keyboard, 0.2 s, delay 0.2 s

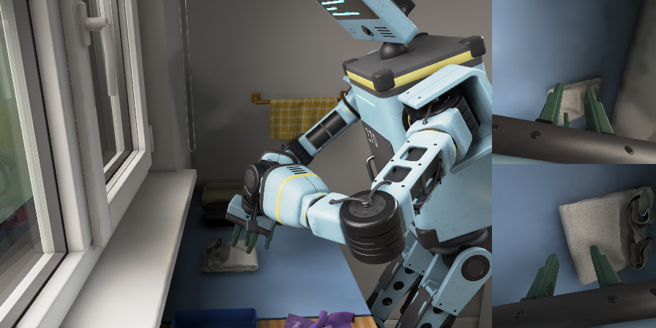R 15 600 1166, -19 98 1, -98 -19 -4, 46. L -23 525 1012, -26 93 27, -90 -33 27, 30. Base. Camera 1416, -1 30 95, 100 3 0

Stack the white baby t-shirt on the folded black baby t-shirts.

R> a4 f6 s1 q1
